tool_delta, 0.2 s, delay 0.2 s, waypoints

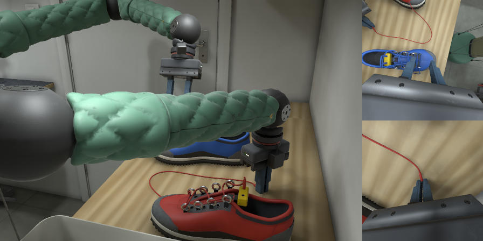R 194 455 658, 0 100 0, 87 0 49, 4. L -14 294 839, -12 91 -41, -96 0 29, 36. Base. Camera 467, 0 38 92, 100 1 0

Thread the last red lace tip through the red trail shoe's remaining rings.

R502498474500500501496 L500500500500499500500 B500500500
